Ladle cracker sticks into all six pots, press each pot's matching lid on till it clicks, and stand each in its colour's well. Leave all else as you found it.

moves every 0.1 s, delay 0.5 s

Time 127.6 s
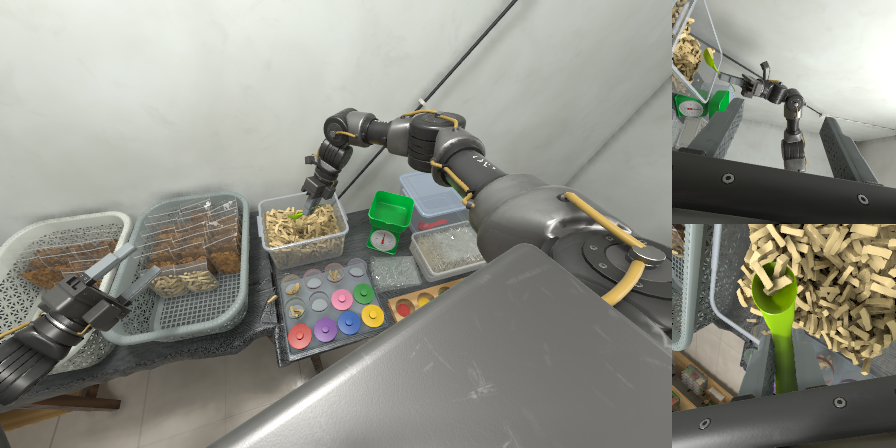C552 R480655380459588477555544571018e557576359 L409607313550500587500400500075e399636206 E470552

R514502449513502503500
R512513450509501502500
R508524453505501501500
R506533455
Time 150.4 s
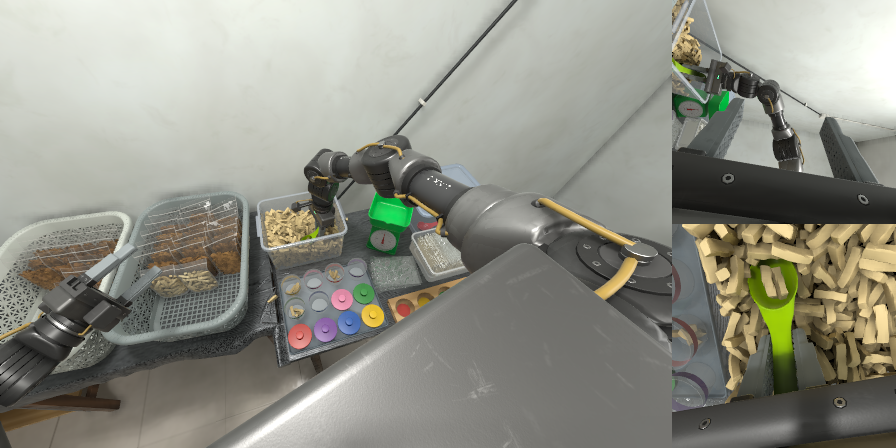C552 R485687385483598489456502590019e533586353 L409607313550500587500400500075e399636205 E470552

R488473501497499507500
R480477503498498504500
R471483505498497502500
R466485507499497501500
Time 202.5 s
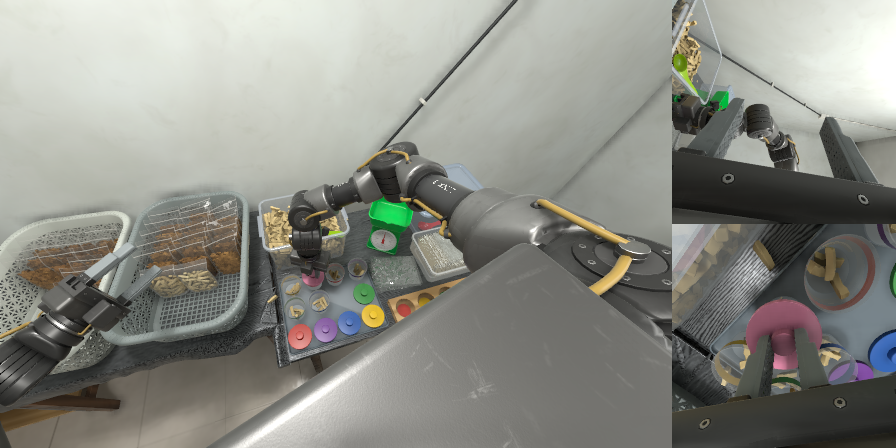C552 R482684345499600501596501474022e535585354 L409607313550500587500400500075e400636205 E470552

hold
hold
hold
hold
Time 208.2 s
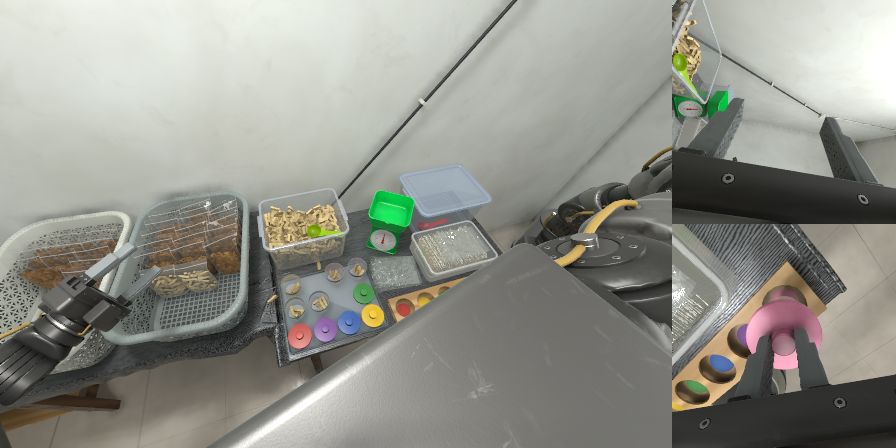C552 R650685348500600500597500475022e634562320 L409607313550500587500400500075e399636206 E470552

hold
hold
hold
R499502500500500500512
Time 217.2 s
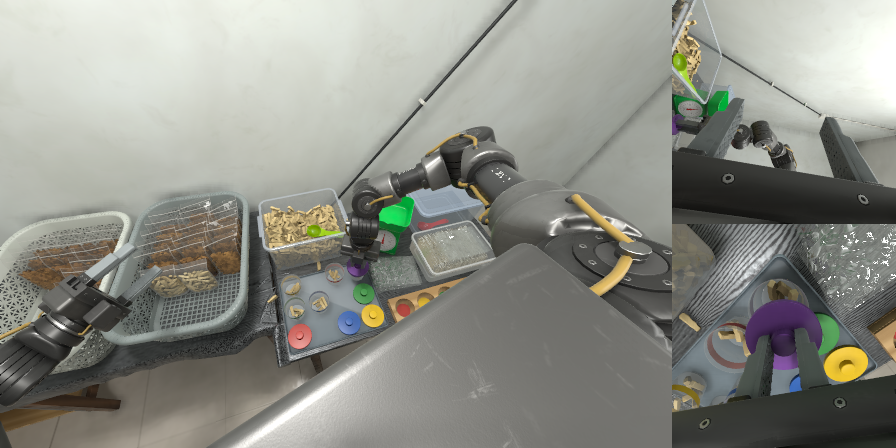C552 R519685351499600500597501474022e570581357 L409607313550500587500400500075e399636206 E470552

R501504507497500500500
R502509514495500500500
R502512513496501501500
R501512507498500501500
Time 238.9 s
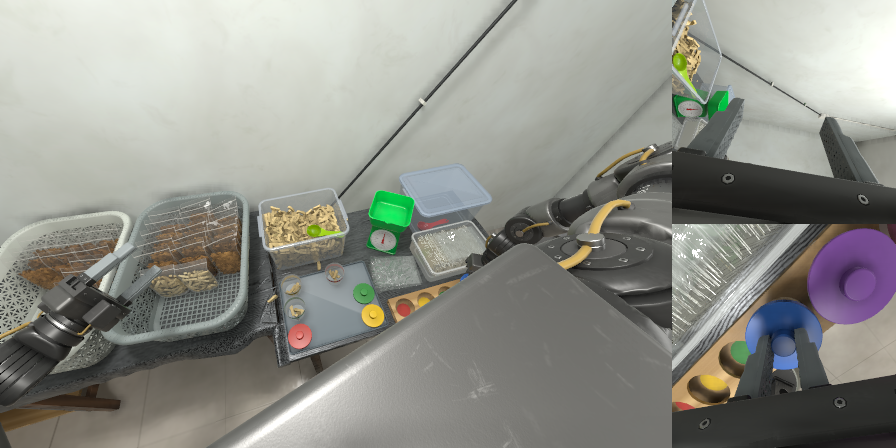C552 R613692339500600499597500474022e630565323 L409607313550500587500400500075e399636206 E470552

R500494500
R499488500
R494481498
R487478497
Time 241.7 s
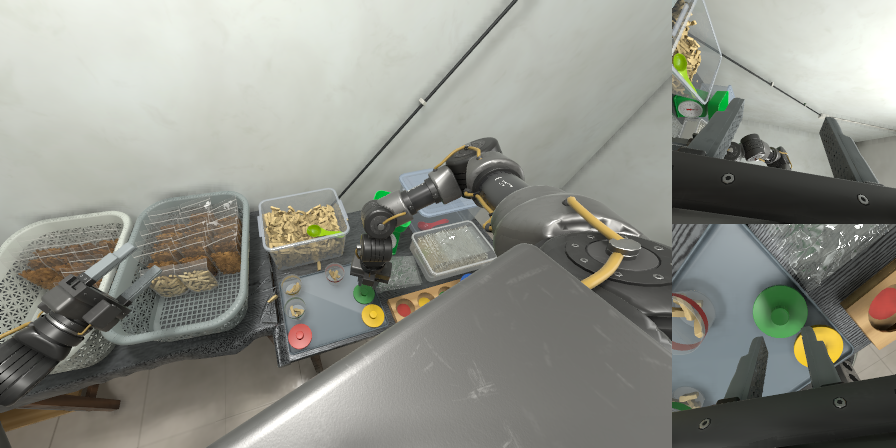C552 R525689336500600500597500474034e574586354 L409607313550500587500400500075e400636206 E470552

R500516500
R501526500
R500531501
R501530500
R500525500
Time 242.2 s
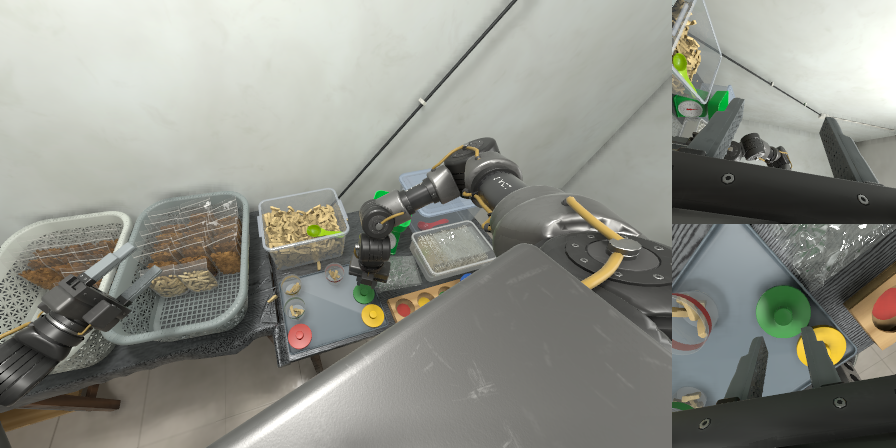C552 R525689336500600500597500474034e574587354 L409607313550500587500400500075e399636206 E470552

R500516500
R500510500
R500504500
hold
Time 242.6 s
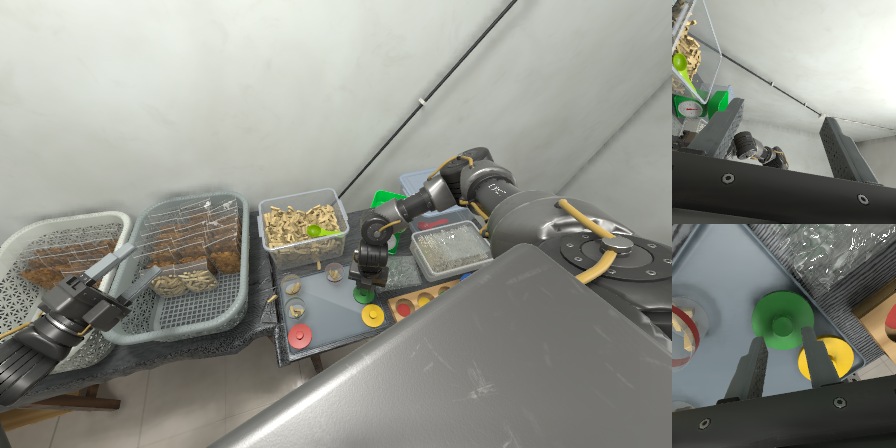C552 R525701336500600500597500474034e572593351 L409607313550500587500400500075e399636206 E470552

hold
R500500500500500500466
hold
hold
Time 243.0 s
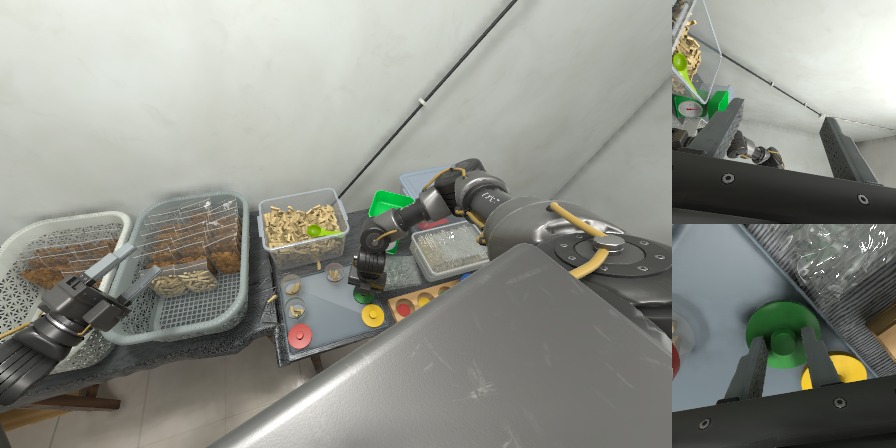C552 R525706337500600500597500474034e571596350 L409607313550500587500400500075e399636206 E470552

hold
hold
hold
R500499500
R500493500
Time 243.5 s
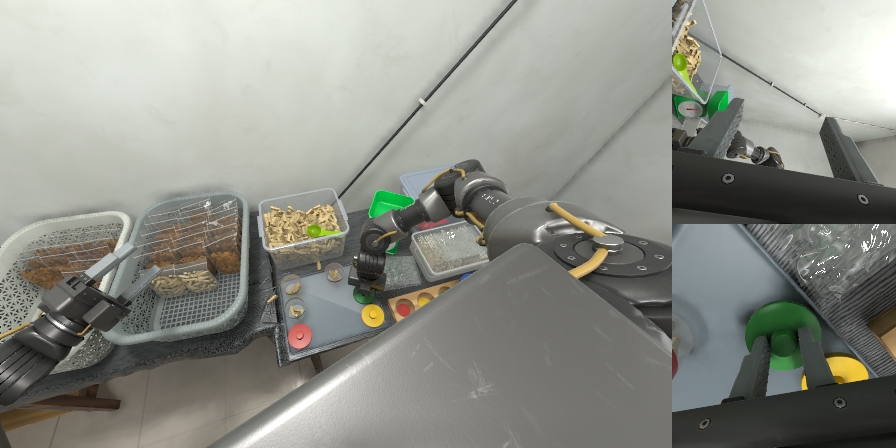C552 R525706337500600500597500474023e571596350 L409607313550500587500400500075e399636206 E470552

R500485500
R500473500e504482508
R499463499e503477510
R491462497500499500500e496480510
R481469493500498500500e485487509
R469480489500496499500
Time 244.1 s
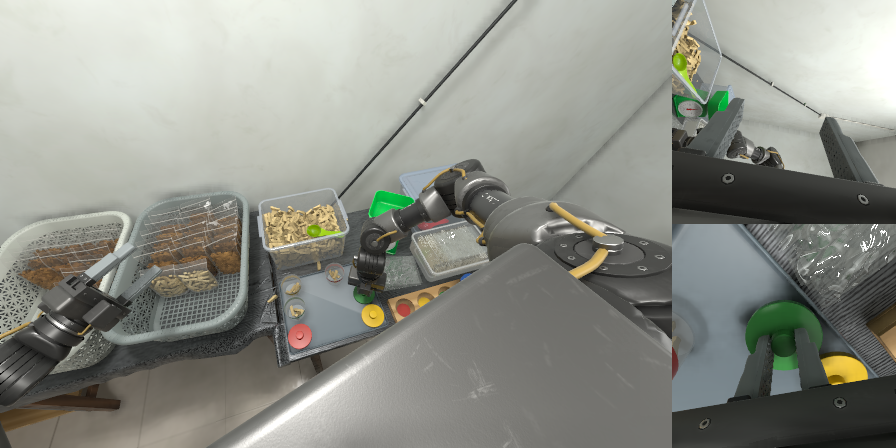C552 R525704336500600500597500474022e572595350 L409607313550500587500400500075e399636206 E470552

R459489485500495499500
R452495483500495500500
R450497482500495500500
R451497482500495500500
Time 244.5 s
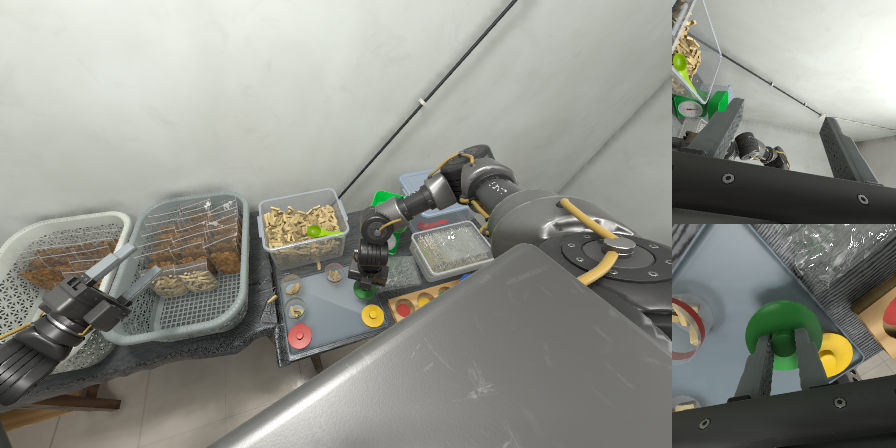C552 R521690335499600500597501475022e571587354 L409607313550500587500400500075e399636206 E470552

R451497481500495500500e446502493
R451497481500495500500
R451497482500494500500
R454497483500495500500
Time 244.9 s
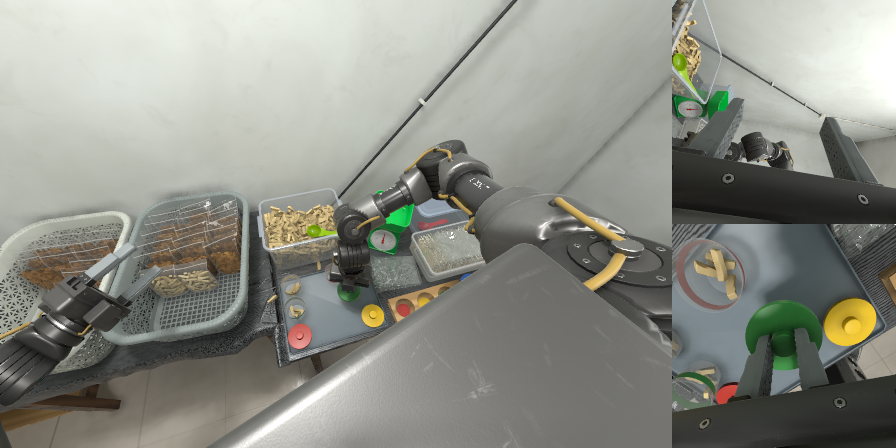C552 R504686329500600500598500482022e552589355 L409607313550500587500400500075e400636206 E470552

R457498484500495501500
R468498488
R479499492500498501500
R491499497
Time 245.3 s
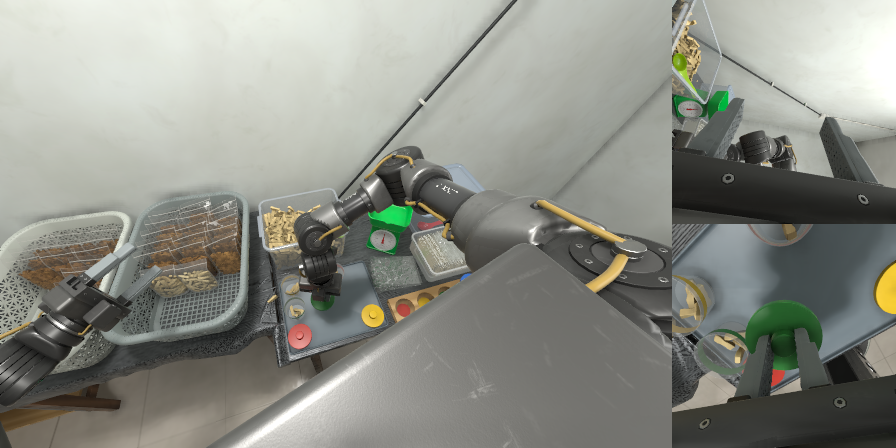C552 R486685322500600500599500489022e530591351 L409607313550500587500400500075e399636206 E470552

R497500499
hold
hold
hold
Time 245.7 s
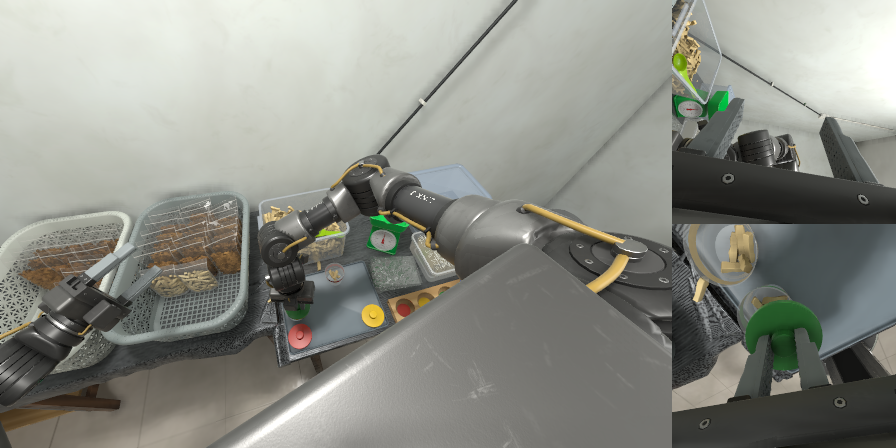C552 R470685316500600500600500494022e517591346 L409607313550500587500400500075e400636206 E470552

R500504508497500499500
R501509515494500499500
R501512515495500499500
R501512508
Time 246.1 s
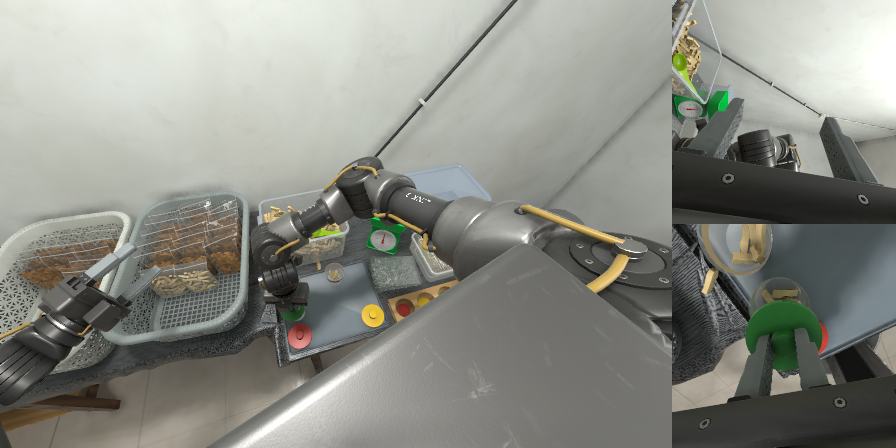C552 R469685316499600500600501495022e516591345 L409607313550500587500400500075e399636206 E470552

R500510503
R500509500
R499509499
R500510500
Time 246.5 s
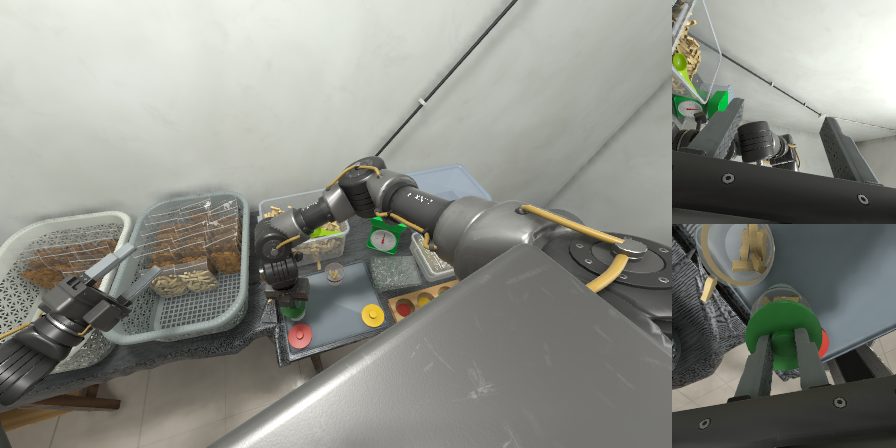C552 R469688320501600494600499495022e519592346 L409607313550500587500400500075e400636206 E470552

R500510501
R501509500
R501510500
R501508501
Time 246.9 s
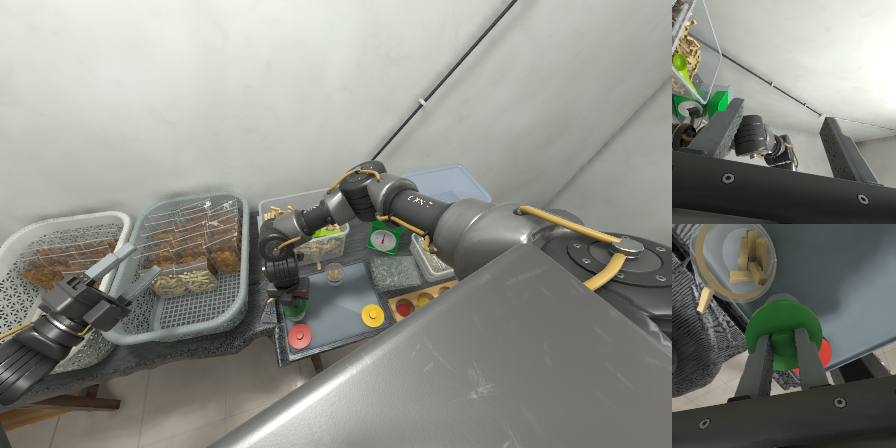C552 R469692321501600494600499495022e518594345 L409607313550500587500400500075e400636206 E470552

R501501501
R501491501
R501473501
R500458500e501473514
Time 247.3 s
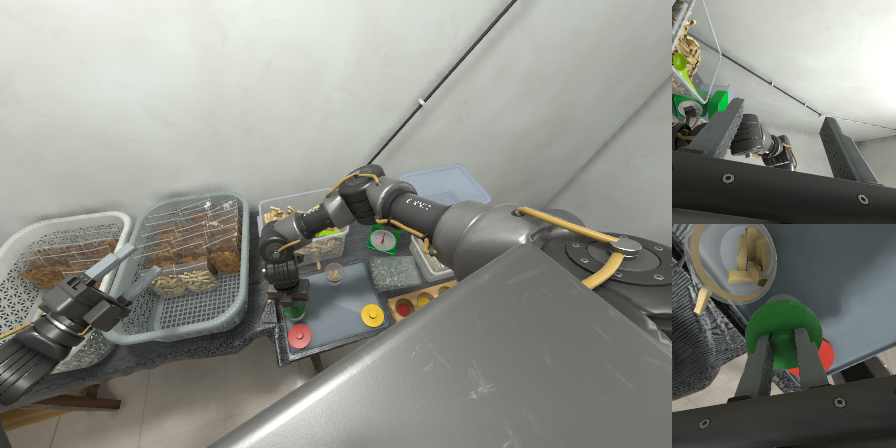C552 R468693322500600494600499495022e518595344 L409607313550500587500400500075e399636207 E470552

R500455499e497468514
R500462499e494466512
R500477500e495477507
Re497490502
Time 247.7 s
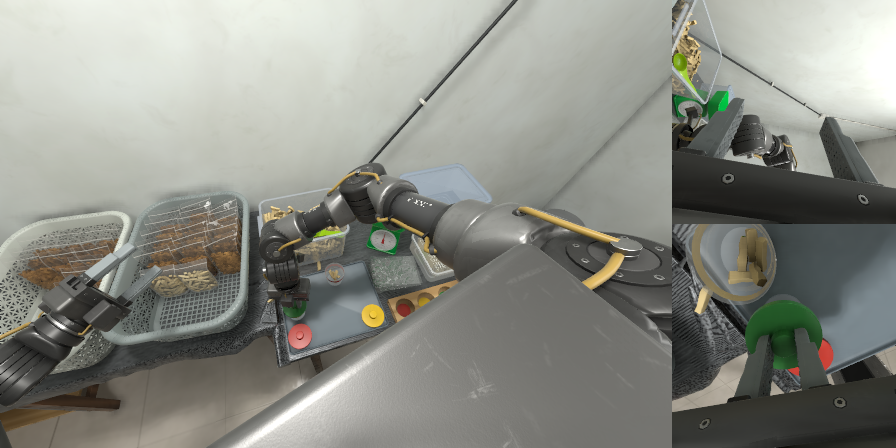C552 R469689321501600494600499495022e519592345 L409607313550500587500400500075e400636205 E470552

hold
hold
hold
hold
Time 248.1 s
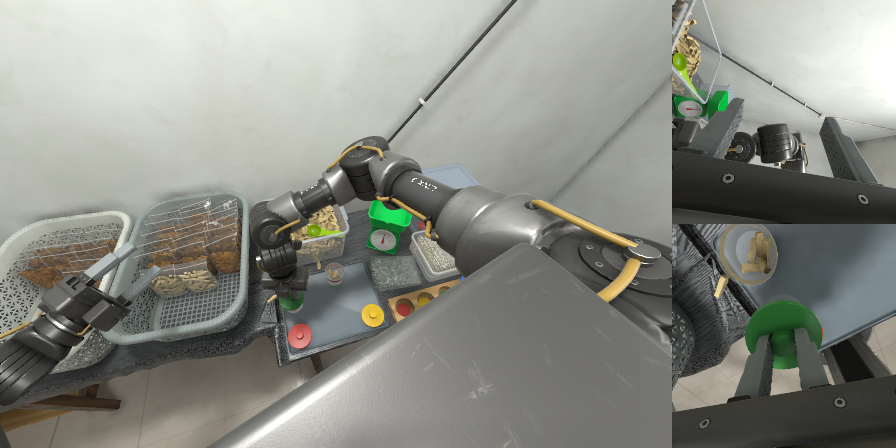C552 R469673321501600494600499495022e518580350 L409607313550500587500400500075e400636206 E470552

R508500500
R518500501500501500500
R534501502500503500500
R547502502500504500500
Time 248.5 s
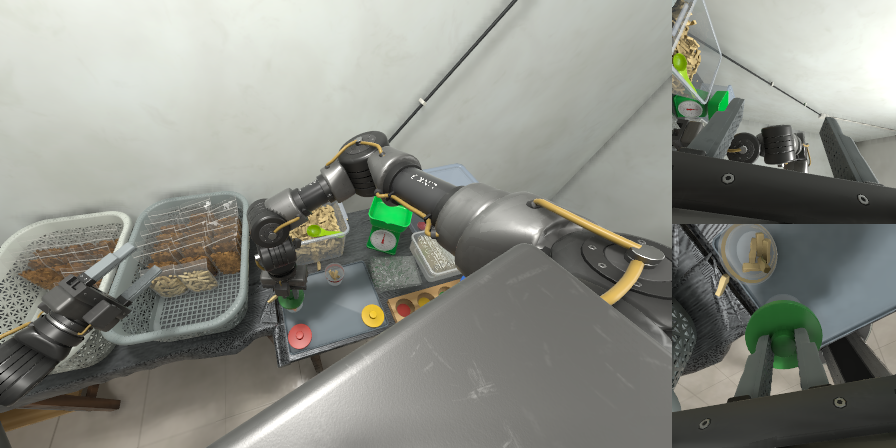C552 R469674321501600494600499495022e517580350 L409607313550500587500400500075e399636206 E470552

R556503502500504500500
R559503501500504500500
R559503501499504500500
R558503502499504500500e556498506
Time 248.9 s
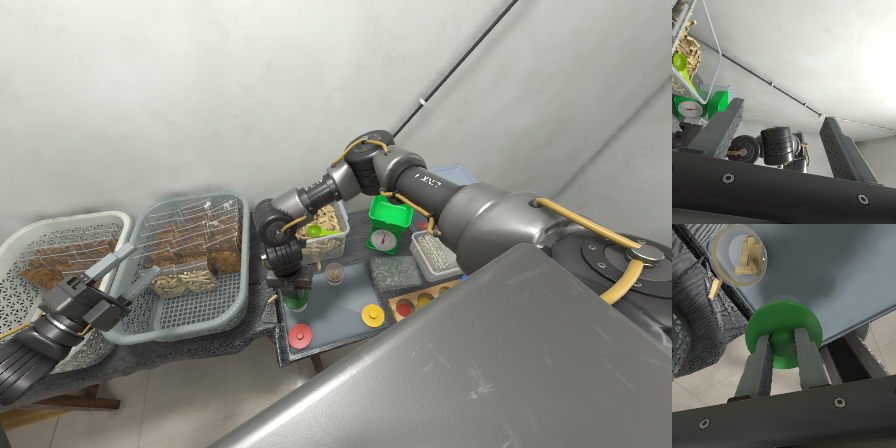C552 R476674321501600494600499493022e524581353 L409607313550500587500400500075e400636206 E470552

R558503502500504500500
R558502502500504500500
R558502501500504500500
R559502502500504500500
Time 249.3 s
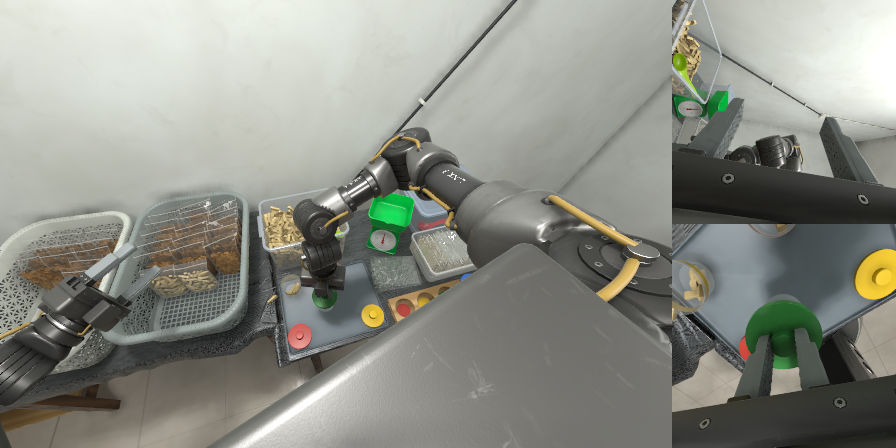C552 R499675322500600494599500487022e545582357 L409607313550500587500400500075e399636206 E470552

R559503502500505500500
R559503502500505500500
R558503503500504500500e565486476
R558503505e561482473
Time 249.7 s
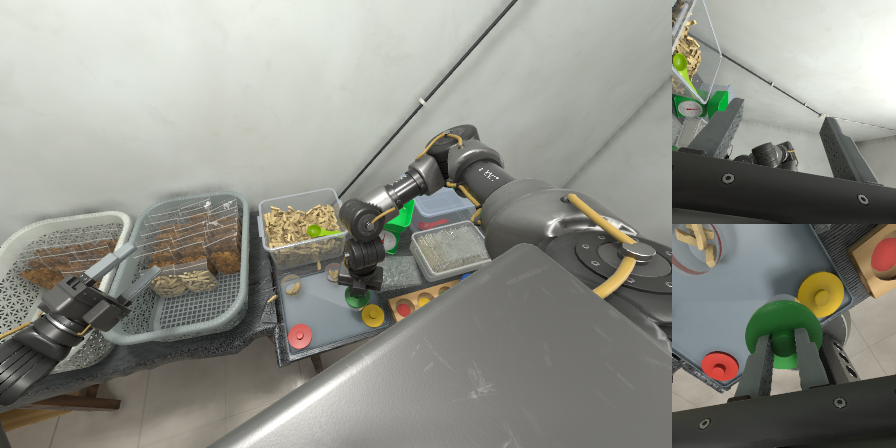C552 R522676323499600494598500482022e570581357 L409607313550500587500400500075e399636206 E470552

R557503506500501500500e557480470
R558503508500501500500
R557503510
R557504510
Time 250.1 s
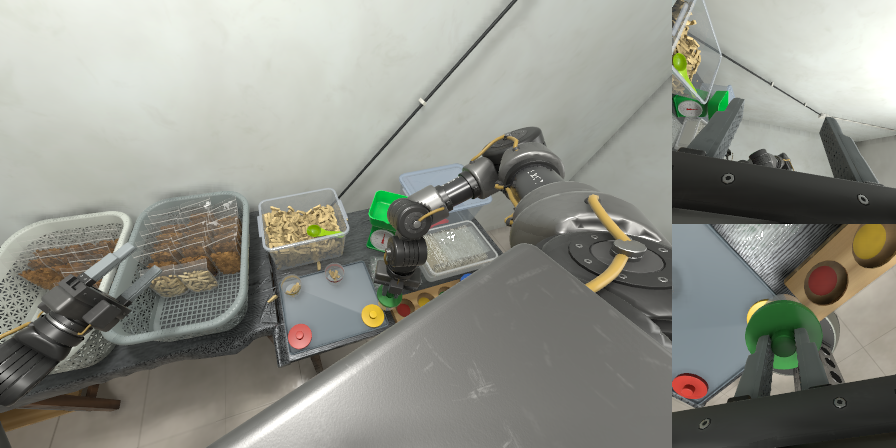C552 R546677324499600494597500476022e597577349 L409607313550500587500400500075e399636206 E470552

R555503509
R552503509
R539502507
R526501504
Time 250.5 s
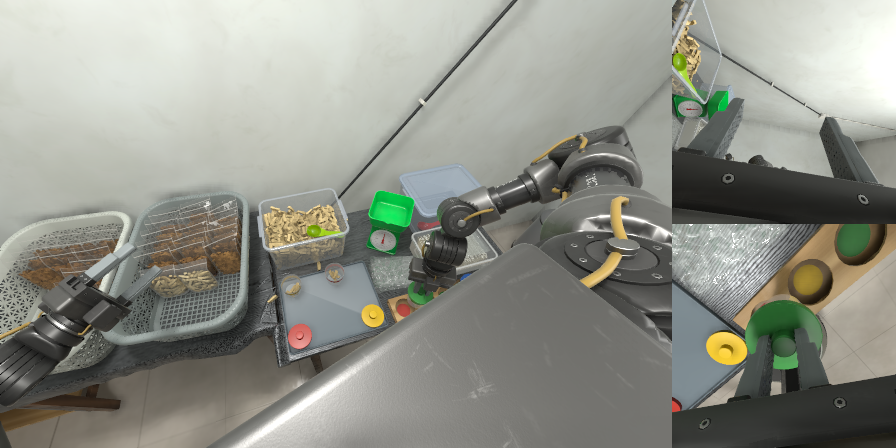C552 R570679327499600494597500474022e618569336 L409607313550500587500400500075e399636206 E470552

R512500502
R505500501
hold
hold
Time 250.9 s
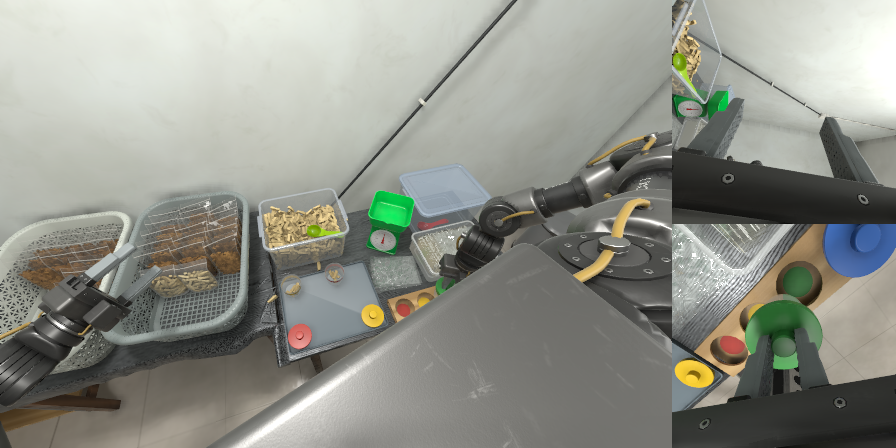C552 R591680330498600494597500474022e629562325 L409607313550500587500400500075e399636206 E470552

R500505503501500500500
R501510506
R502516507
R502520506
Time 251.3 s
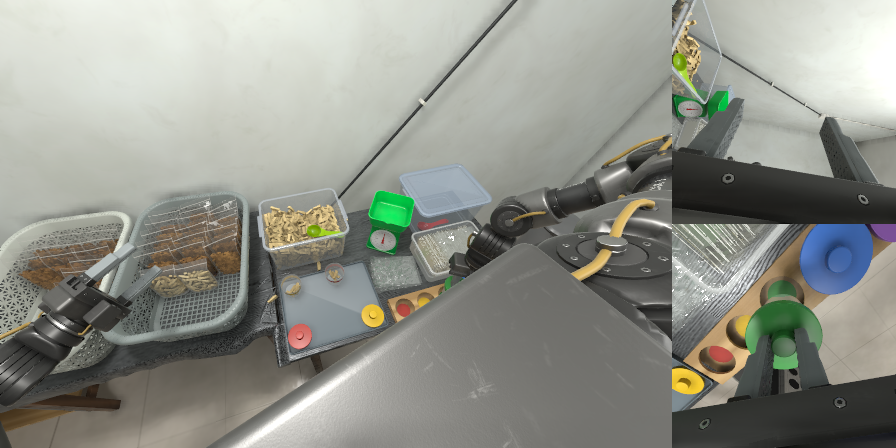C552 R594680331499600494597500474022e631561323 L409607313550500587500400500075e400636206 E470552

R501522504
R500520502501500499500
R500515500
R500509499
hold
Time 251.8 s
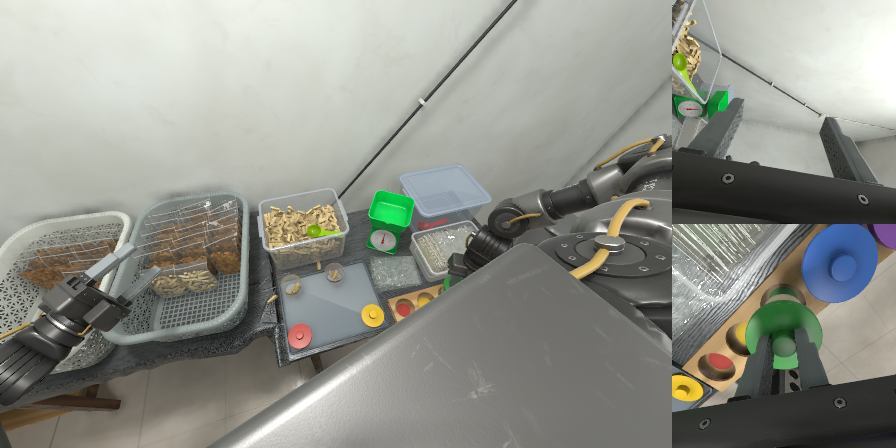C552 R594685333499600495597500474022e628564326 L409607313550500587500400500075e399636206 E470552

R500501500
hold
hold
R499500500500500500512
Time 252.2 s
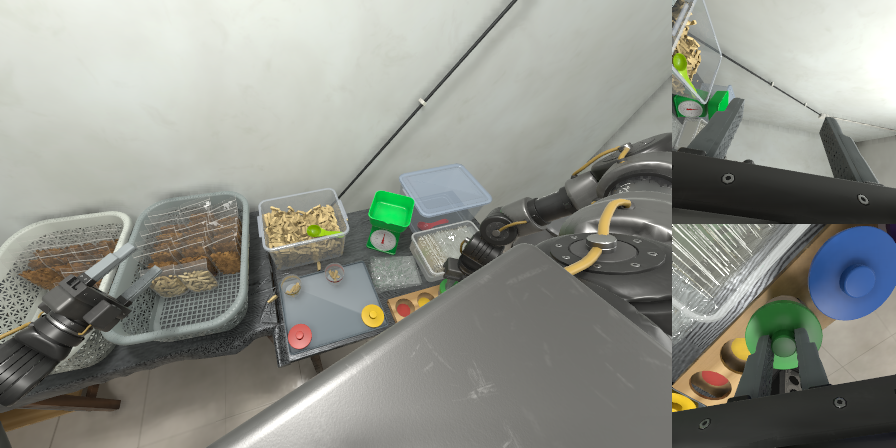C552 R595693333500600496597499474022e625569329 L409607313550500587500400500075e399636206 E470552

hold
hold
hold
R500497499
R500492499
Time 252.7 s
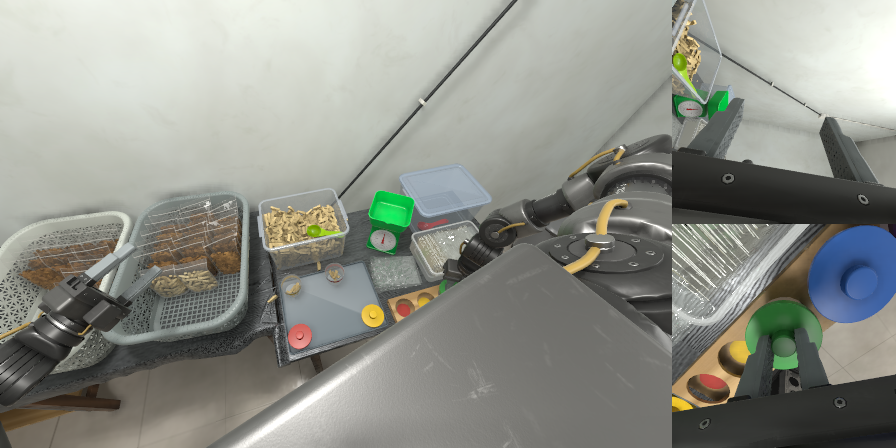C552 R595693334500600496597499474025e625569329 L409607313550500587500400500075e400636206 E470552

R498486499
R493480499
R483480496
R470486493e493501508
R460494489e483508518
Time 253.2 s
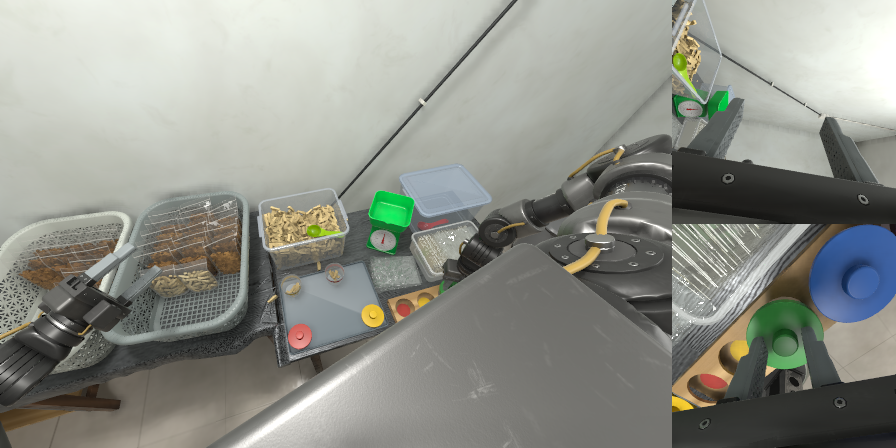C552 R594692333500600496597499474034e626568328 L409607313550500587500400500075e399636206 E470552

R453499488
R450501488
R450502487
R449502487
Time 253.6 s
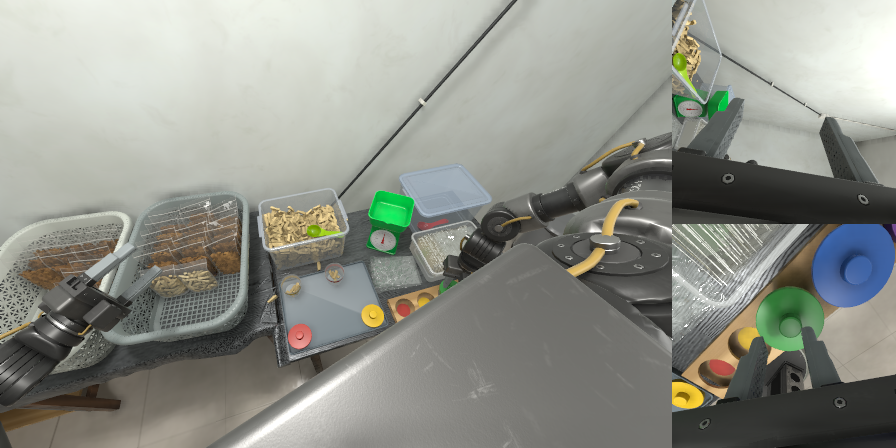C552 R588684332499600496597500474034e626566328 L409607313550500587500400500075e399636206 E470552

R450503487
R450504487
R451506487501500500500e447522522
R451507486502500500500
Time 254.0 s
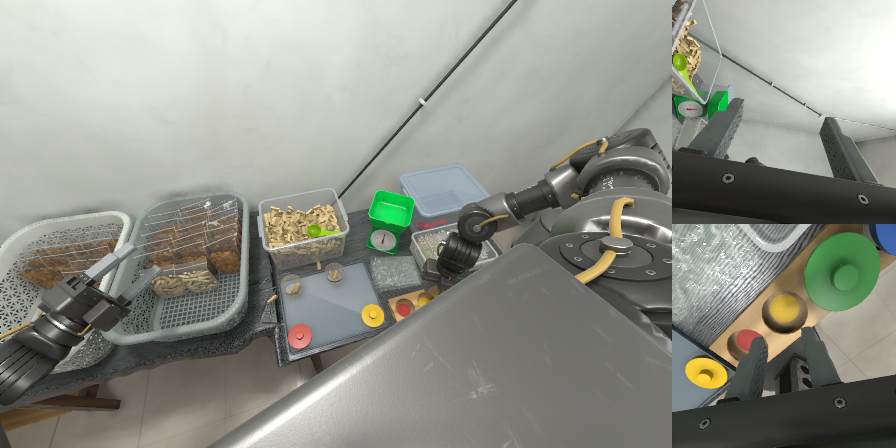C552 R568684327500600496597499474034e615573338 L409607313550500587500400500075e399636206 E470552

R455507488503500500500
R462506489503500500500
R474504492
R485502495
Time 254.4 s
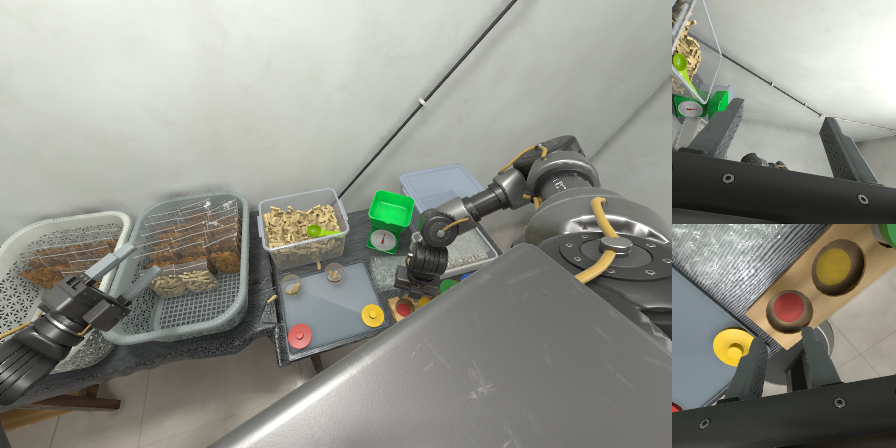C552 R548686322499600496597500474034e596582347 L409607313550500587500400500075e399636206 E470552

hold
hold
hold
hold
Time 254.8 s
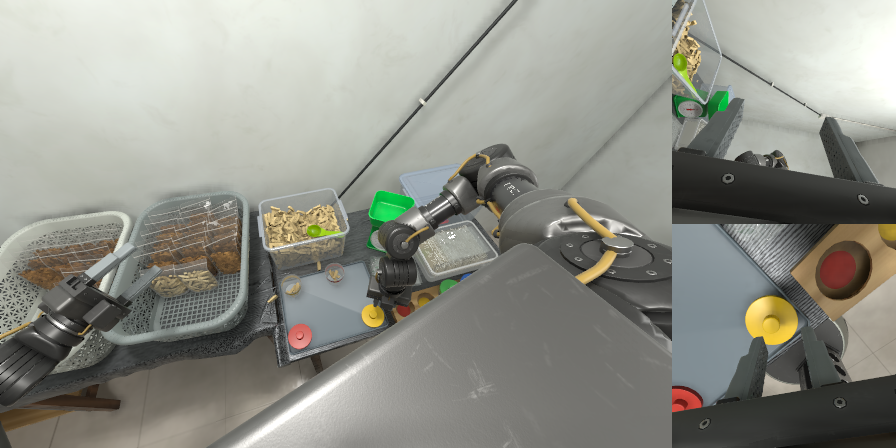C552 R533688318500600500597500474034e577590351 L409607313550500587500400500075e400636206 E470552

R499508501
R499517501
R500526501
R500531502
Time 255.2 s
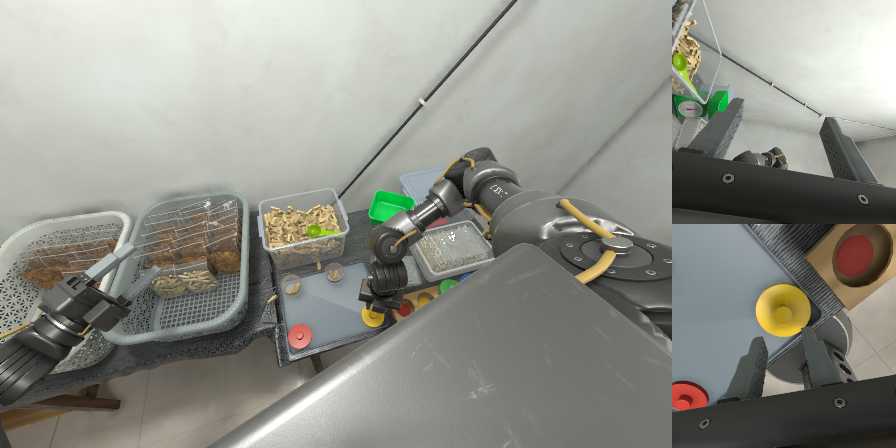C552 R531689317500600500597500474034e575591352 L409607313550500587500400500075e399636206 E470552

R501530501e497515492
R501524500
R500516500
R500510499
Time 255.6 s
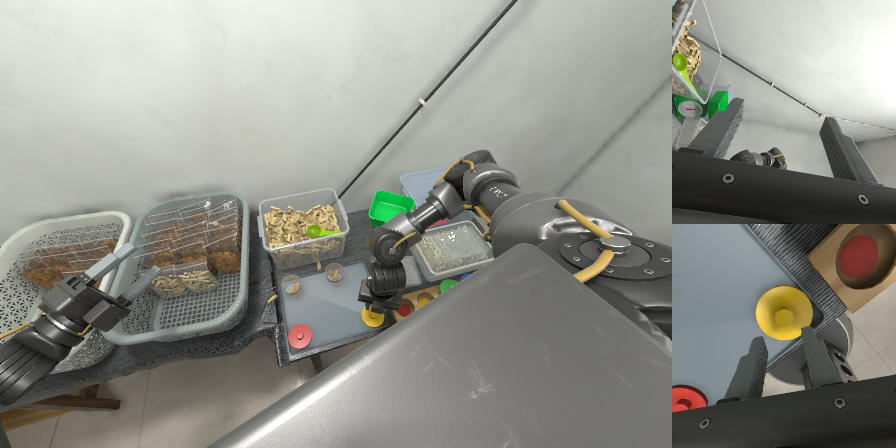C552 R531693317500600500597500474034e576594350 L409607313550500587500400500075e400636206 E470552

R500504500501500500500
hold
hold
R500500500500500500466
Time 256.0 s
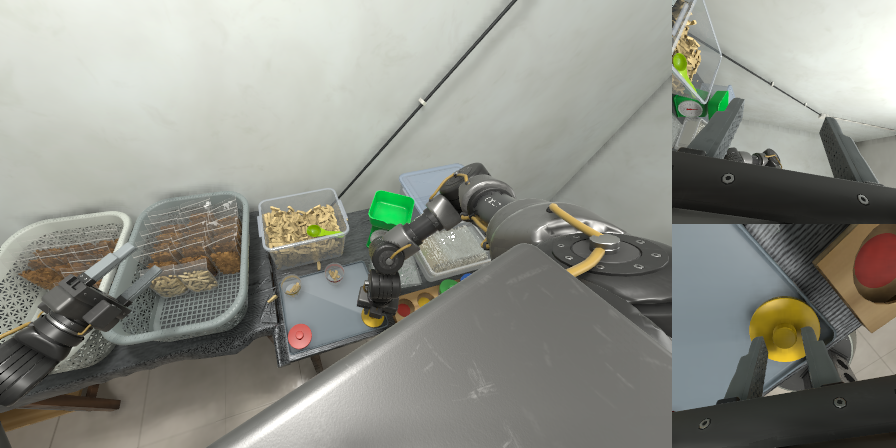C552 R531705318500600500597500474034e575599347 L409607313550500587500400500075e399636206 E470552

hold
hold
hold
hold
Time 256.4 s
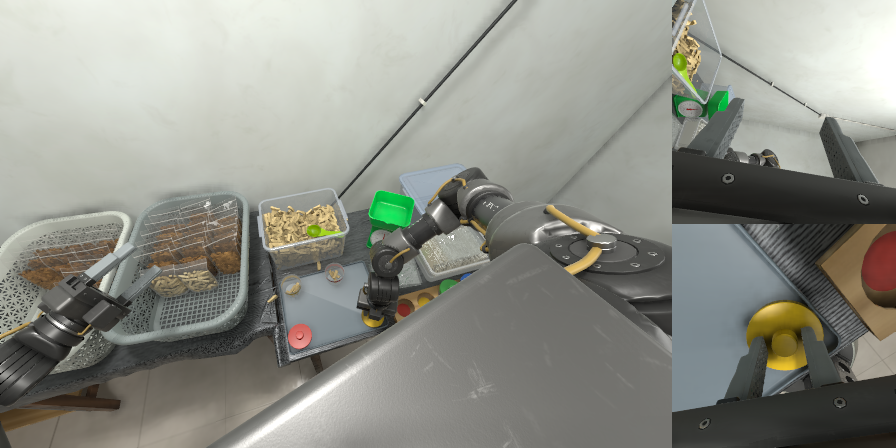C552 R531706318500600500597500474034e574600347 L409607313550500587500400500075e399636206 E470552

hold
R500499499
R500493499
R500485500
R500472501
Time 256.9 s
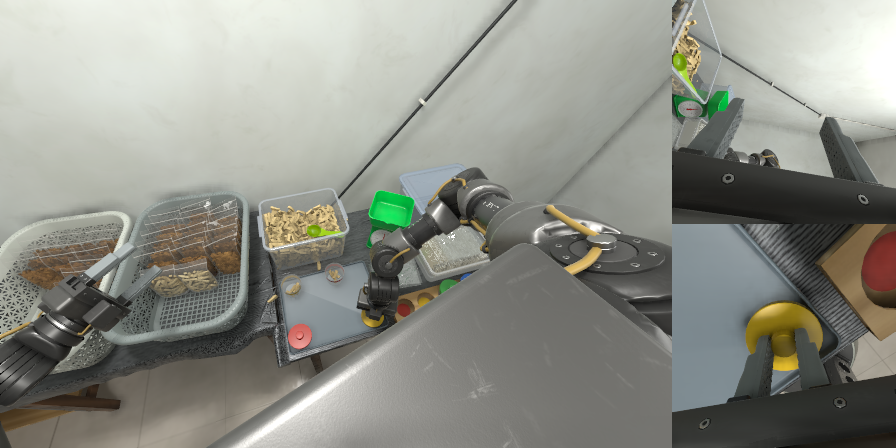C552 R531706318500600500597500474022e574600347 L409607313550500587500400500075e399636206 E470552

R498463501
R491463503500502500500
R481469505499504499500
R466480509499506499500e463489512
R456490512500508499500e454494509
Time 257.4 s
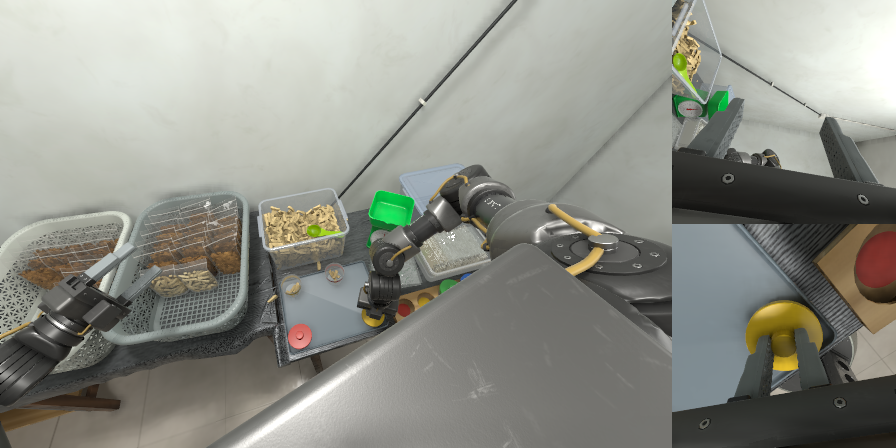C552 R531698318499600501597501474022e575597348 L409607313550500587500400500075e399636206 E470552

R449496513500509500500e451498505
R448497513500509500500
R449498513500509500500
R449497513500509500500
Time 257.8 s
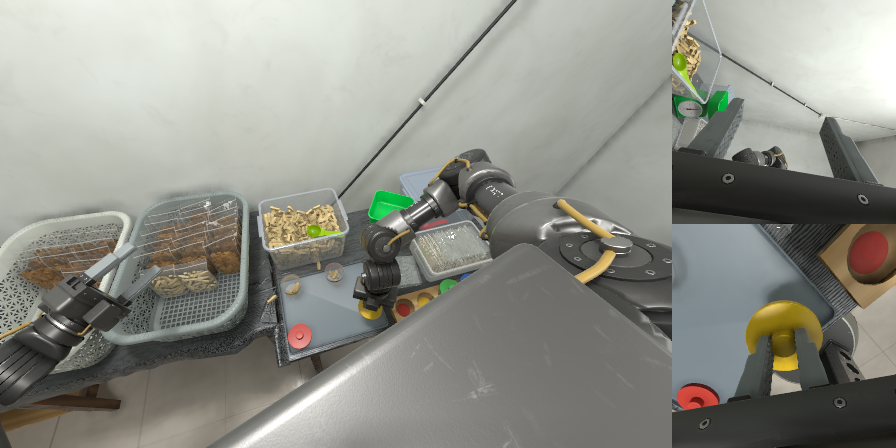C552 R523688320499600500595500470022e568591353 L409607313550500587500400500075e399636206 E470552

R449498513500509500500
R448498513500509500500
R448498514500509500500
R449497514501509500500
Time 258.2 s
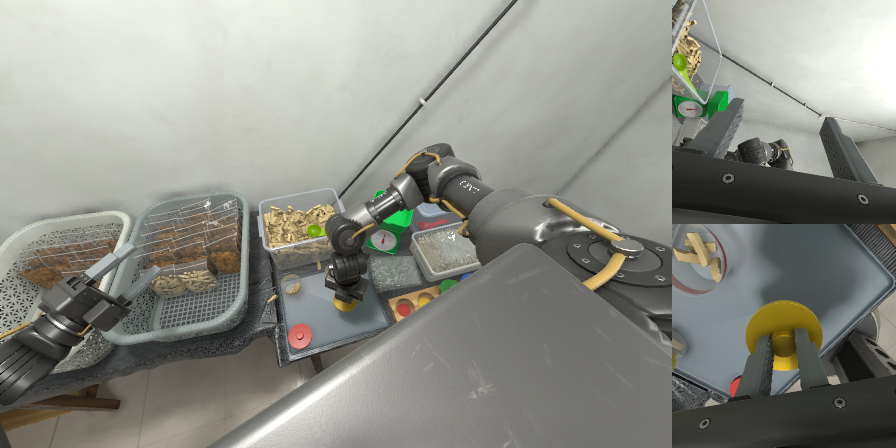C552 R503686325500600500591500458022e550590354 L409607313550500587500400500075e400636206 E470552

R450497513501509501500
R455498511500508501500
R466498508500506501500
R478499506501504500500
